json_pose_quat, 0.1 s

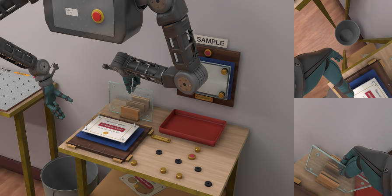R 284 6 155, 7 0 -100, 100 0 7, 0, tips 15 38 124, 24 52 125, 6 52 125, -10 40 65. L 89 241 94, 0 -87 -50, 0 -50 87, 96, tips 15 12 123, 24 -106 124, 6 -106 125, -10 -41 66. Base. Camera -1231 -764 1025, 80 36 -47, 42 -91 1
{"right": {"position": [0.284, 0.006, 0.155], "rotation": [0.024, 0.708, 0.705, 0.025], "gripper": 0.000, "thumb": [0.015, 0.038, 0.124], "index": [0.024, 0.052, 0.125], "middle": [0.006, 0.052, 0.125], "ring": [-0.010, 0.040, 0.065]}, "left": {"position": [0.089, 0.241, 0.094], "rotation": [0.500, 0.866, -0.001, -0.002], "gripper": 0.096, "thumb": [0.015, 0.012, 0.123], "index": [0.024, -0.106, 0.124], "middle": [0.006, -0.106, 0.125], "ring": [-0.010, -0.041, 0.066]}, "base": [0.000, 0.000, 0.000]}

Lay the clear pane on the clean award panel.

{"right": {"thumb": [0.021, 0.078, 0.100], "index": [0.018, 0.032, 0.115], "middle": [0.004, 0.033, 0.113], "ring": [-0.010, 0.040, 0.063]}, "left": {"index": [0.024, -0.106, 0.125], "ring": [-0.010, -0.040, 0.065]}}
